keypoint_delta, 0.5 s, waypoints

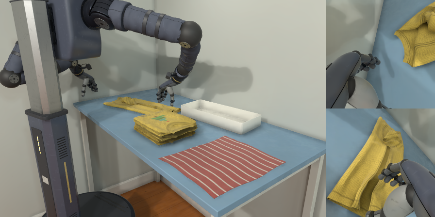R 6 373 1282, -3 100 4, -75 -5 66, 68, tips 15 6 125, 21 88 125, 4 90 125, -13 88 122, -28 90 109. L -448 360 1476, 0 100 0, -40 0 -92, 96, tips 15 12 123, 21 -106 124, 4 -106 125, -13 -107 122, -28 -104 102. Base. Camera 442, -1 30 95, 100 2 0

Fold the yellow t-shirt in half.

R502526500490501509508501494t500504500i500494500m500495500r500492500l500493500 L500500500t500500500i500501500m500501500r500501500l501500500 B500500500
